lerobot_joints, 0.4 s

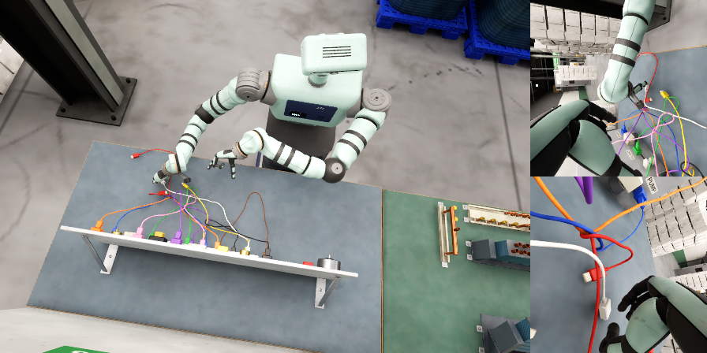R joints 5 40 17 102 43 -116 74, 367 -578 33, -30 -15 -94, 59 -80 -6, 10, tips 14 23 89, 15 55 90, 5 37 61. L joints 95 -3 -64 85 64 -74 16, 378 -299 253, 63 -13 -77, 21 98 0, 61, tips 13 10 103, 13 -89 104, 5 -37 62. Torso joints 238. Base. Camera 764 -136 1290, -36 0 -93, -15 99 6
{"right_j1.pos": 5.0, "right_j2.pos": 40.1, "right_j3.pos": 17.5, "right_j4.pos": 101.9, "right_j5.pos": 43.2, "right_j6.pos": -116.3, "right_j7.pos": 73.9, "right_grip.pos": 13, "right_thumb_x.pos": 13.8, "right_thumb_y.pos": 23.1, "right_thumb_z.pos": 89.2, "right_index_x.pos": 14.7, "right_index_y.pos": 55.3, "right_index_z.pos": 89.9, "right_middle_x.pos": 5.3, "right_middle_y.pos": 36.7, "right_middle_z.pos": 61.4, "left_j1.pos": 95.2, "left_j2.pos": -3.2, "left_j3.pos": -63.9, "left_j4.pos": 85.4, "left_j5.pos": 63.5, "left_j6.pos": -73.8, "left_j7.pos": 15.8, "left_grip.pos": 75, "left_thumb_x.pos": 12.7, "left_thumb_y.pos": 10.2, "left_thumb_z.pos": 103.2, "left_index_x.pos": 12.7, "left_index_y.pos": -89.2, "left_index_z.pos": 103.8, "left_middle_x.pos": 5.4, "left_middle_y.pos": -36.8, "left_middle_z.pos": 62.3, "t1.pos": 237.7, "forward.pos": 0.0, "left.pos": 0.0, "turn_left.pos": 0.0}

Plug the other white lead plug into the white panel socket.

{"right_j1.pos": 3.4, "right_j2.pos": 41.6, "right_j3.pos": 16.9, "right_j4.pos": 96.6, "right_j5.pos": 43.1, "right_j6.pos": -101.2, "right_j7.pos": 67.6, "right_grip.pos": 18, "right_thumb_x.pos": 13.8, "right_thumb_y.pos": 20.1, "right_thumb_z.pos": 90.2, "right_index_x.pos": 13.7, "right_index_y.pos": 58.3, "right_index_z.pos": 90.9, "right_middle_x.pos": 5.3, "right_middle_y.pos": 36.7, "right_middle_z.pos": 62.4, "left_j1.pos": 95.2, "left_j2.pos": -3.1, "left_j3.pos": -63.9, "left_j4.pos": 85.5, "left_j5.pos": 63.5, "left_j6.pos": -73.8, "left_j7.pos": 15.8, "left_grip.pos": 75, "left_thumb_x.pos": 12.7, "left_thumb_y.pos": 10.4, "left_thumb_z.pos": 103.9, "left_index_x.pos": 13.1, "left_index_y.pos": -88.6, "left_index_z.pos": 103.8, "left_middle_x.pos": 5.4, "left_middle_y.pos": -36.7, "left_middle_z.pos": 61.6, "t1.pos": 237.7, "forward.pos": -0.1, "left.pos": -0.1, "turn_left.pos": 0.0}
